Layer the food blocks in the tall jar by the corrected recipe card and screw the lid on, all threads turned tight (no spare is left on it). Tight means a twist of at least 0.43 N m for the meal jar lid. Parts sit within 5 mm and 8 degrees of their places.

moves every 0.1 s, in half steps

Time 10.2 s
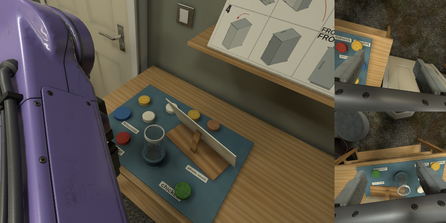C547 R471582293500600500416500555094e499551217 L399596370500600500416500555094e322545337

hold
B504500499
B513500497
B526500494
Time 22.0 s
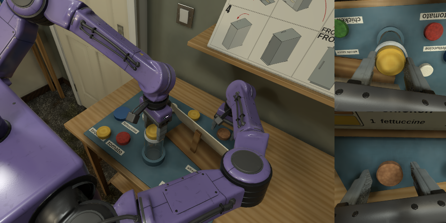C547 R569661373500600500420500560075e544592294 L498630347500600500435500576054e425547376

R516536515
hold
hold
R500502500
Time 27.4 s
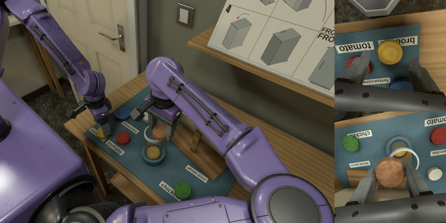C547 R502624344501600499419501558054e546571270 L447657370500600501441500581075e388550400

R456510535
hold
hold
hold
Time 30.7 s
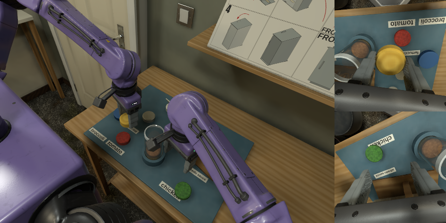C547 R518635323500600501436500577075e545584243 L478628357500600500437500578053e406542387

R542610442498528501500 L614458446e592510443
R533606454498526501500 L604480449499496498500e587518446
R522594469500522500500 L581502461e571522458
R511572482 L553516474e552520472
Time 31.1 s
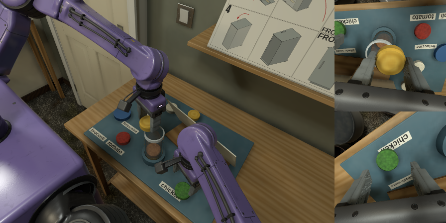C547 R524651315500600500448500585075e542592233 L495623349499600500436500577053e420544378

R504544492500508497500 L528516487e528514487
hold
hold
hold
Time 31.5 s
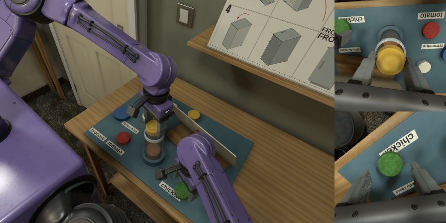C547 R525657314501600500451500587075e541594232 L498625347500600499436501576053e423546377

hold
R500522500498500501497 L500512500
R500544500 L500524500501500502500
R500556500500500503497 L498532501
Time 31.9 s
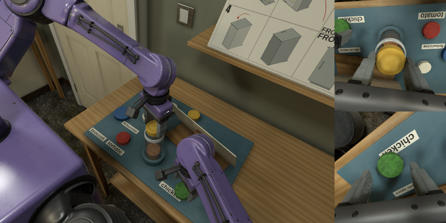C547 R525659314500600500451501587072e541594232 L498626347500600500436500576053e424546377

R501550502 L500530500
R501532502501500502497 L500522500
hold
R498506501500500500497
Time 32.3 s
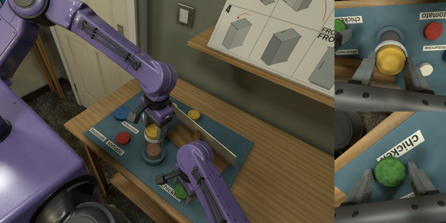C547 R525666314499600500451500587066e542595233 L498630347499600500436500577053e425547376

hold
R499500498500500500497
hold
R499500498500500500497
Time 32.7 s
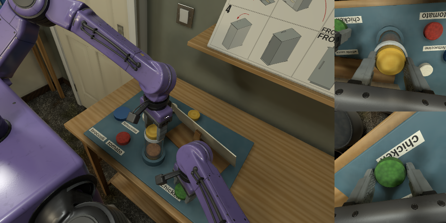C547 R525666314499600500451500587060e542595233 L498630347500600500436500576053e425547376

hold
R498500501500500500497
hold
R500496500 L500500500500500500522
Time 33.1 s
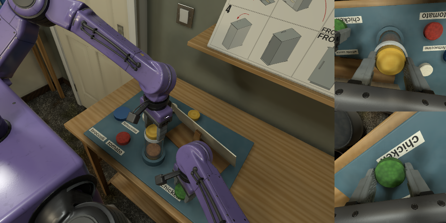C547 R525666314499600500451500587055e542595233 L498630347500600500436500576053e425547376

R498476504500498500500
R496448508500492500500 L498498501
R488416521502486499497 L494486512502498499500
R479390535502480499496 L486474528502494499500
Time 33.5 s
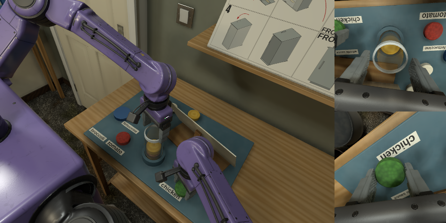C547 R524660315499600500448500586054e542594234 L498630347499600500436500576075e425547376

R468378551500476500509 L472468560500490500500e456486532
R459372559499472498497 L457472591500484500500e439488549
R454374566499472498496e522432585 L448490615500482500500
R447378571499470498509e517428591 L446510626500478500500
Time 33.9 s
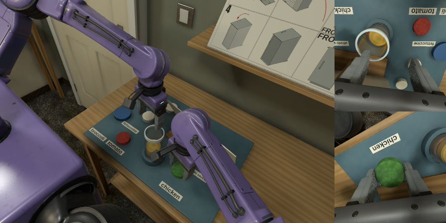C547 R519641323500600500437500578052e545585243 L493626359500600501430500572075e417545382

R437390576500472500500e509426605 L452538624500478500500
R427406583500472500497e502424615 L461560620500478500500
R420432591500472500509e495432625 L481580613500478500500
R418460595501474502500e489446627 L499592607500478500500
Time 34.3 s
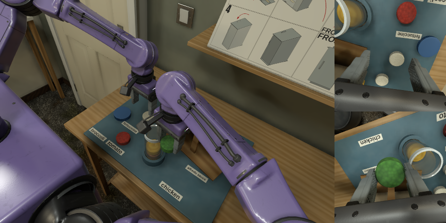C547 R508625335501600500426501567053e546573261 L486633377500600500422500563075e409548391

R430490581501478502500e487468608 L516602597500478500500
R446512562501484502500e491486583 L526606583500478500500
R469518535501490502500 L524600560502482499500
L519586536502486499500
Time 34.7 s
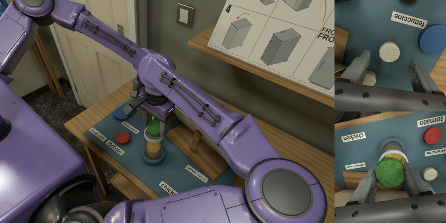C547 R499624346501600500419501559053e544569276 L489649392500600499415500553075e414557396

L510558517
R498502501
hold
hold
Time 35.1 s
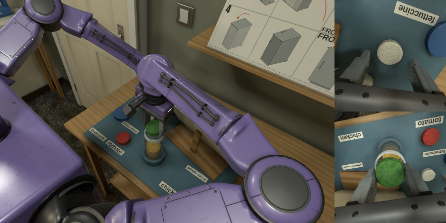C547 R498625347500600500419500559053e544569277 L490657394500600500414500550075e417561397

hold
L502500499
R502506499 L502510499500500500497
R502516499 L502532499
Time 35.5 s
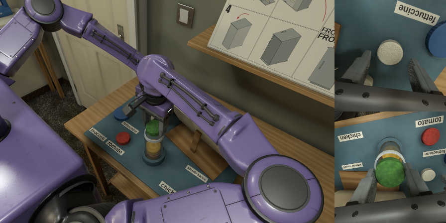C547 R498625347500600500419500559053e544569277 L490657394500600500414500550072e417561397

R503526500 L502550499501500502497
R503530500 L502554499
R501526502 L502544499500500500497
L500528500
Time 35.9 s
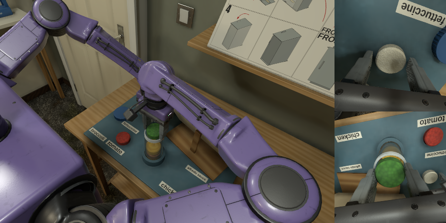C547 R499630347500600500419500559053e545571277 L491665394500600500414500550066e420564397

L500512500500500500497
R499502498
L500500500500500500497
Le496506505
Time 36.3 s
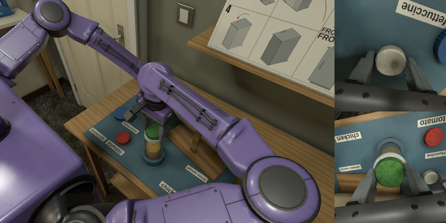C547 R498630347500600500419500559053e545571277 L490666394500600500414500550060e420565397

L500500500500500500497
hold
L500498500500500500497
hold
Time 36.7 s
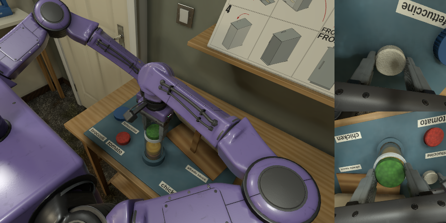C547 R498630347500600500419500559053e545572277 L490666394500600500414500550055e420566398

R500500500500500500522 L499496498
L498480497
R500498500 L495456494
R507480500 L491424481500498500497
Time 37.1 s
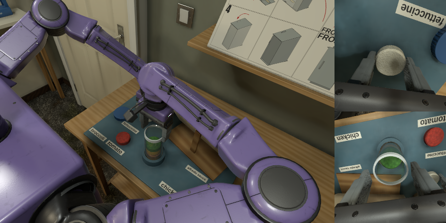C547 R499630347500600500419500559075e545572277 L490662393500600500414500550054e419564397

R518458501500498500500 L484400465500498500496e465440483
R545434504 L481386447500498500509e461432477
R574422506500496500500 L481384433500498500497e460432472
R598420508500496500500 L485388422498498501509e468434464
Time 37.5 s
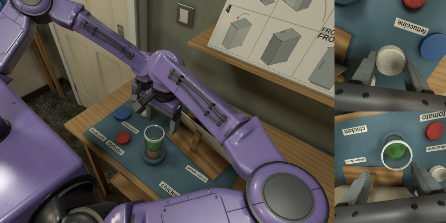C547 R506621348500600500418500558075e545569274 L488645386501600501413500549053e413554394

R613428509500494500500 L493394416e479440458
R621438510 L506400406498498501500e493448450
R627448511499494498500 L517410398e507456445
R623460512 L529424390e524466441
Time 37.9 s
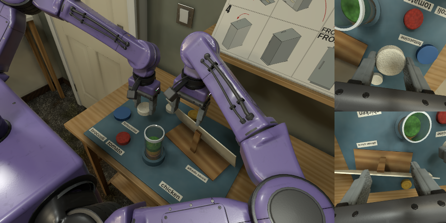C547 R524611350500600500417500555075e545569269 L489630371500600500412500548053e411545387

R615472512499496498500 L538438386e538476437
R591484510 L542458385500498500500e547486436
R569494509 L544478391
R541498505 L538498410
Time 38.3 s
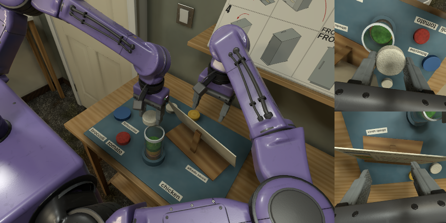C547 R539608351500600500416500554075e545570270 L495623354500600501412500548053e418542377

L528512433
L516514461
hold
hold
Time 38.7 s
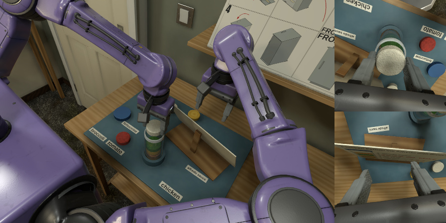C547 R540608351500600500416500554075e545570270 L498625347500600500412500548053e423543372

hold
hold
L497512500498500501500
L497522500
L497532500
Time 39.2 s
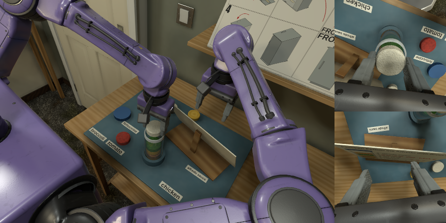C547 R540608351500600500416500554075e545570270 L498626347500600500412500547053e423543372

L498530501
L500522500
hold
hold
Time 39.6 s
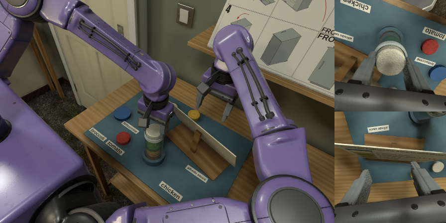C547 R540608352500600500416500554075e545570270 L498630347500600500412500548053e424544372

hold
hold
L498500501500500500540
hold
R500500500
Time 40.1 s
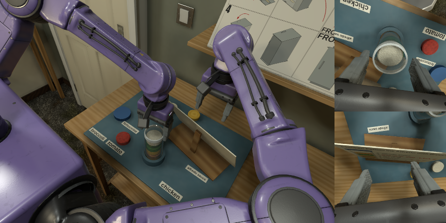C547 R540608352500600500416500554075e545570270 L498630347500600500412500548092e424544372

hold
R496500508 L496492505
R489500518 L491476514500498500500e484492512
R475508540500502500500e497500540 L476468535500496500500e464486526
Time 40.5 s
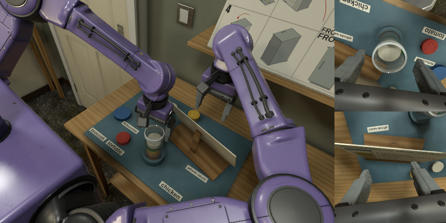C547 R540608352500600500416500554075e545570271 L498629347500600500412500547093e424544372

R459524569500506500500e493502565 L456468565500494500500e443482541
R444544593500510500500e488508588 L438482592500492500500e427482553
R434558610500512500500e481510603 L425500611500490500500e419486559
R428568615500512500500e476516609 L420520615500488500500e420496561
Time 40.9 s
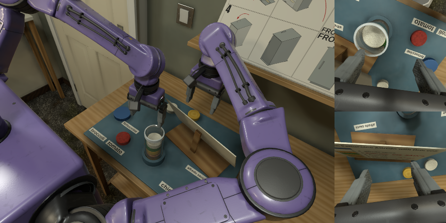C547 R533613364500600499418500557075e543570282 L490626359500600500410500544093e414541379

R426572616503510500500e470520611 L421540612500488500500e425504560
R426576613e463526612 L422556607501490502500e432512557
R428578612e454532610 L423568601501490502500e439518552
R431582609502498499500e449542609 L424576595501490502500e445524550
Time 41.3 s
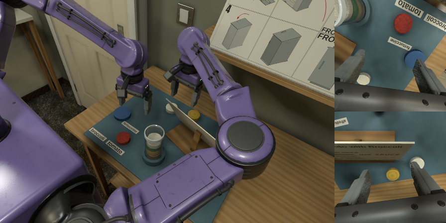C547 R521624382500600499421500561075e538574300 L477633376500600500408500539093e402542389

R433588608502492499500e442550607 L427582593500488500500e450528547
R440596601502490499500e440558598 L429586589500490500500e457530546
R449608589503490500500e442566584 L434592583500490500500e466534542
R470612574503492500500e448568568 L445590567501492502500e480534537
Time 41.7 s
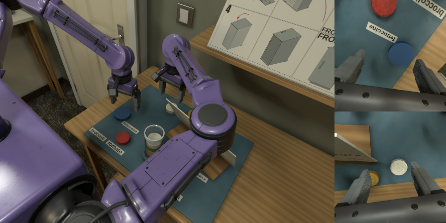C547 R511639398500600499418500557075e528582316 L466646391500600499406501533093e395547396

R498608561503492500500e454568553 L461584548503492500500e496532528
R522590551e460562544 L476564528
R539566541502494499500 L489540513
R538542529 L495516504500498500500
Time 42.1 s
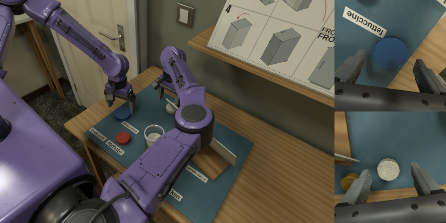C547 R512654407500600500416500555075e521592324 L461658397500600500405500530093e394551400

R527522517502496499500
L499500498
hold
hold
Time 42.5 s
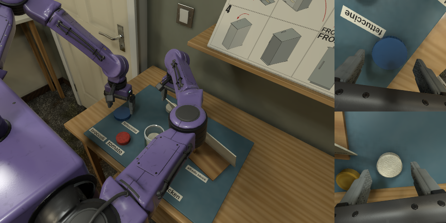C547 R515657409500600500415500553075e519594326 L460658397500600500404500529093e394552400

hold
R503516500500500500497
R506532501500500500496
R506548501
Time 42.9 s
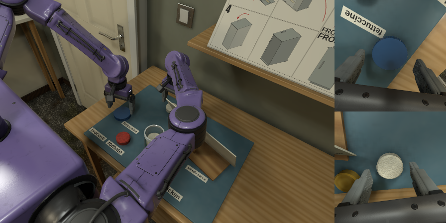C547 R516660409500600500415500553071e519595326 L460658397500600500404500529093e394552400

R503552500500502500497
R500540500
R499524498500500500497
hold
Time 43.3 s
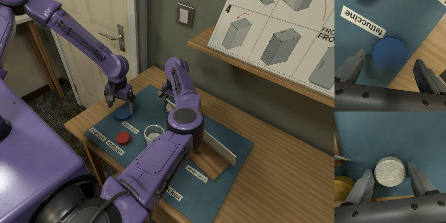C547 R516666409500600500416500554065e518598326 L461658397500600500404500529093e394552400

R500500500500500500497
hold
R500500500500500500497
hold
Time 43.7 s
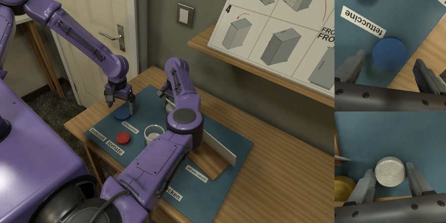C547 R516666409500600500415500553059e518598326 L461658397500600500404500529093e394552400

R500500500500500500497
hold
R500500500500500500497
hold
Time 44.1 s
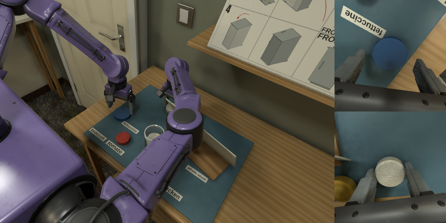C547 R516666409500600500415500553055e518598327 L460658397500600500404500529093e394552400

R499496498
R490478493
R475456483500502500500e526476481
R450434465
